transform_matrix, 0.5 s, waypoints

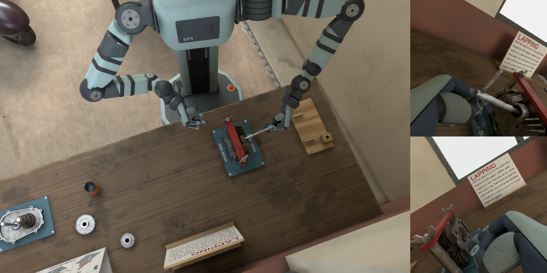R 377 -15 101, 28 95 -17, 96 -29 -1, 0, tips 17 37 67, 15 40 104, 5 37 62, -8 34 55. L 440 205 112, 19 -93 -30, -93 -27 26, 0, tips 12 -52 97, 19 -36 103, 4 -25 95, -9 -37 46. Base. Camera 834 -45 1335, -31 2 -95, 13 99 -2
right matrix: 0.060 0.958 0.280 0.377 0.158 -0.286 0.945 -0.015 0.986 -0.013 -0.169 0.101; gripper: 0.000; thumb: 0.017 0.037 0.067; index: 0.015 0.040 0.104; middle: 0.005 0.037 0.062; ring: -0.008 0.034 0.055
left matrix: 0.324 -0.926 0.192 0.440 -0.228 -0.273 -0.935 0.205 0.918 0.259 -0.299 0.112; gripper: 0.000; thumb: 0.012 -0.052 0.097; index: 0.019 -0.036 0.103; middle: 0.004 -0.025 0.095; ring: -0.009 -0.037 0.046
base: 0.000 0.000 0.000

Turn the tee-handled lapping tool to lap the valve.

right matrix: 0.062 0.958 0.280 0.378 0.159 -0.286 0.945 -0.014 0.985 -0.014 -0.170 0.101; thumb: 0.018 0.037 0.068
left matrix: 0.971 -0.144 0.192 0.435 0.138 -0.320 -0.937 0.206 0.196 0.937 -0.291 0.122; thumb: 0.019 -0.073 0.080; index: 0.014 -0.021 0.094; middle: 0.003 -0.023 0.094; ring: -0.009 -0.036 0.047
